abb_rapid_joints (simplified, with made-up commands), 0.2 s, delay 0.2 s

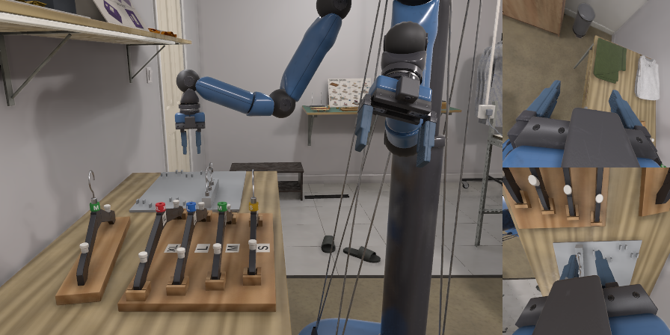R joints 3 24 88 2 -112 -84, 570 -236 236, 1 3 -100, 99 -14 0, 34. L joints 52 0 140 0 -100 25, 336 539 377, 40 50 -77, 91 -31 27, 94. Torso joints 828. Base. Camera 731 1122 528, -25 -93 -25, -96 26 -2
T_ROB_R: MoveAbsJ [3.0,23.7,88.2,1.7,-111.5,-84.1], v10, fine, tool0;
T_ROB_R: g_MoveTo 34.2;
T_ROB_L: MoveAbsJ [51.7,-0.2,140.0,0.0,-99.8,24.7], v10, fine, tool0;
T_ROB_L: g_MoveTo 94.0;
Set_torso [828.3];
Set_base [0.0,0.0,0.0];

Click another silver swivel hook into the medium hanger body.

T_ROB_R: MoveAbsJ [10.5,16.2,92.4,0.0,-108.7,-93.6], v300, fine, tool0;
T_ROB_L: MoveAbsJ [51.7,-0.2,139.9,-0.1,-99.8,24.7], v10, fine, tool0;
Set_base [0.2,0.2,0.0];
